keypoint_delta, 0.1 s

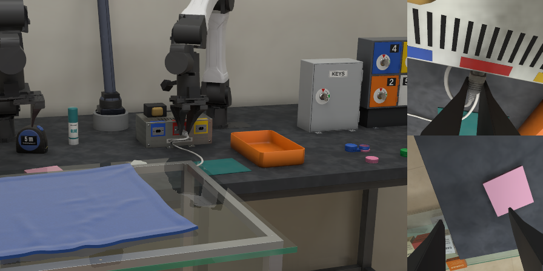R -403 342 1421, 0 100 9, 95 -3 30, 75. L -42 413 1672, 4 99 -16, 94 2 33, 16. Camera 1263, 1 25 97, 100 -2 0

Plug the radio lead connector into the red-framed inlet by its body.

L500499501489500496508500503
